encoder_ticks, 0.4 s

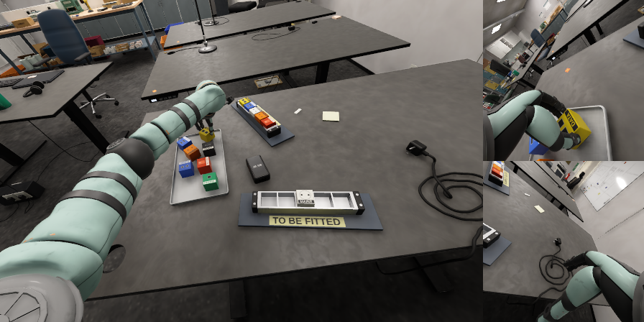R joints 107 94 -84 131 -133 76 -132, 516 -257 179, 0 0 -100, 100 0 0, 81, tips 13 -10 103, 18 89 104, 3 90 105. L joints 76 53 -46 51 68 -105 120, 692 471 46, 0 0 -100, -25 -97 0, 36, tips 13 -15 104, 18 -63 105, 3 -63 105. Torso joints 121. Base. Camera 232 40 501, 57 37 -73, 42 -90 -13
3264,3120,1098,3539,531,2911,551,81,13,-10,103,18,89,104,3,90,105,2916,2652,1524,2623,2821,854,3409,36,13,-15,104,18,-63,105,3,-63,105,121,0,0,2048

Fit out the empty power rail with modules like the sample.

3264,3121,1098,3539,531,2912,551,81,13,-10,103,18,89,104,3,90,105,2921,2703,1559,2727,2868,787,3386,21,16,-43,95,17,-43,100,3,-52,102,121,0,0,2048
